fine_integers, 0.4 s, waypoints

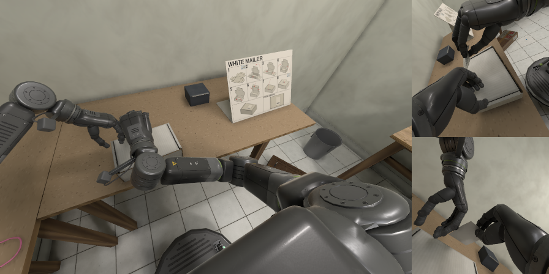R 520 2 974, 78 -11 -61, 62 7 78, 0, tips 16 42 123, 22 53 124, 4 53 125, -12 49 121, -27 51 109. L 533 96 908, -14 4 -99, -11 99 5, 30, tips 15 -25 125, 21 -69 125, 4 -69 125, -13 -70 122, -28 -72 110. Base. Head -27 46. Camera 100 -36 1339, 56 -32 -77, -46 -89 4
51966,170,97383,16264,16507,6775,0,1554,4203,12330,2173,5270,12443,436,5291,12519,-1169,4875,12097,-2707,5102,10946,53273,9620,90848,1635,-29962,-648,2956,1499,-2483,12451,2088,-6948,12523,423,-6929,12526,-1256,-7002,12203,-2771,-7238,10954,0,0,0,-4782,8114

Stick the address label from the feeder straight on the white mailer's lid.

51499,176,93116,16250,16512,6779,49,1650,5319,11920,2069,4441,12084,455,4871,12315,-1216,4910,12096,-2712,5097,10946,53284,9614,90840,1636,-29960,-656,2921,1491,-2513,12449,2085,-6908,12523,351,-6955,12531,-1259,-6995,12206,-2765,-7222,10953,20,-3,-1,-4774,8114
